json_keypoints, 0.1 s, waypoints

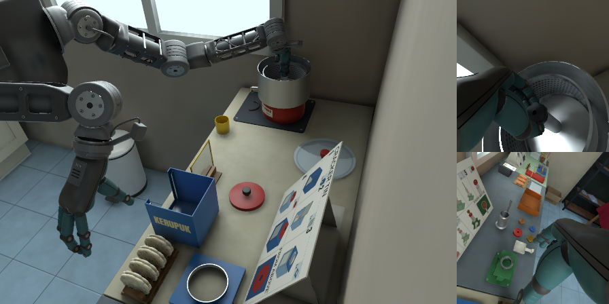R 629 29 395, 5 11 -99, 35 -93 -9, 96, tips 15 -12 123, 21 106 124, 4 106 125, -13 107 122. L 208 878 200, 1 0 -100, 60 -80 0, 29, tips 15 -25 124, 24 -70 125, 6 -68 125, -10 -40 60. Camera 1111 -12 920, -62 41 -67, 60 79 -7
{"right": {"points": [622.4, 15.7, 513.9, 608.4, 83.0, 399.7, 648.8, -25.3, 389.8], "thumb": [14.9, -12.0, 123.1], "index": [21.1, 105.6, 124.2], "middle": [3.9, 106.3, 125.3], "ring": [-12.6, 106.7, 121.6]}, "left": {"points": [206.7, 878.1, 320.5, 222.2, 858.7, 200.5, 192.8, 897.9, 200.4], "thumb": [15.2, -25.0, 124.3], "index": [23.7, -69.5, 125.2], "middle": [6.1, -68.4, 124.7], "ring": [-10.4, -40.0, 60.5]}}

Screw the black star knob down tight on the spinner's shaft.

{"right": {"points": [622.6, 15.7, 513.9, 608.6, 83.0, 399.7, 649.1, -25.2, 389.9]}, "left": {"points": [206.6, 879.5, 321.2, 204.4, 862.2, 201.2, 209.5, 896.0, 201.1], "thumb": [15.8, -36.2, 122.2], "index": [23.0, -64.3, 124.3], "middle": [6.1, -64.9, 123.6], "ring": [-10.4, -41.1, 57.8]}}
